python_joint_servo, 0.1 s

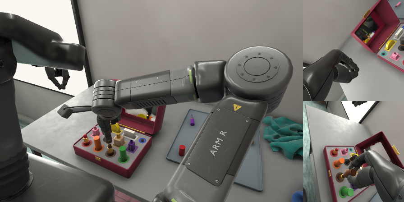R joints 140 22 -102 128 83 -58 75, 380 42 140, 1 -1 -100, 78 62 0, 15, tips 15 31 124, 24 61 126, 6 61 125, -10 43 56, -22 42 51. L joints 120 71 -74 109 98 -83 15, 483 300 223, -1 0 -100, -89 45 0, 0, tips 15 -42 124, 23 -50 125, 6 -50 125, -10 -41 61, -22 -40 55. Torso joints 145. Base. Camera -7 -254 559, 80 29 -53, 34 -94 0
right.servo_j([2.451, 0.382, -1.777, 2.226, 1.442, -1.013, 1.303])
right.gripper.move(0.015)
right.move_thumb(0.015, 0.031, 0.124)
right.move_index(0.024, 0.061, 0.126)
right.move_middle(0.006, 0.061, 0.125)
right.move_ring(-0.010, 0.043, 0.056)
right.move_little(-0.022, 0.042, 0.051)
left.servo_j([2.098, 1.241, -1.292, 1.909, 1.706, -1.440, 0.262])
left.gripper.move(0.000)
left.move_thumb(0.015, -0.042, 0.124)
left.move_index(0.023, -0.050, 0.125)
left.move_middle(0.006, -0.050, 0.125)
left.move_ring(-0.010, -0.041, 0.061)
left.move_little(-0.022, -0.040, 0.055)
torso.move(0.145)
base.move(0.000, 0.000, 0.000)

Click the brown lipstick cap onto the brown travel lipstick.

right.servo_j([2.444, 0.380, -1.782, 2.231, 1.428, -1.007, 1.319])
right.gripper.move(0.000)
right.move_thumb(0.015, 0.041, 0.122)
right.move_index(0.023, 0.057, 0.124)
right.move_middle(0.006, 0.056, 0.123)
right.move_ring(-0.010, 0.042, 0.056)
right.move_little(-0.021, 0.042, 0.051)
left.servo_j([2.097, 1.242, -1.294, 1.911, 1.703, -1.438, 0.264])
left.move_thumb(0.015, -0.045, 0.123)
left.move_index(0.023, -0.048, 0.125)
left.move_middle(0.006, -0.048, 0.124)
left.move_ring(-0.010, -0.041, 0.060)
left.move_little(-0.021, -0.040, 0.055)
